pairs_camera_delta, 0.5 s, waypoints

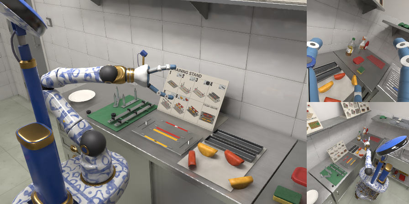R 72 -100 1120, 100 4 -2, -4 61 -79, 142, tips 0 -82 147, 71 41 147, -71 41 147. Base. Camera 1816, -4 -88 -47

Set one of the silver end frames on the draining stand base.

position x=+0 y=+0 z=+1 rotation rx=+0.0 ry=+0.1 rz=+0.0 | base forward=+16 left=+35 turn_left=+0.0
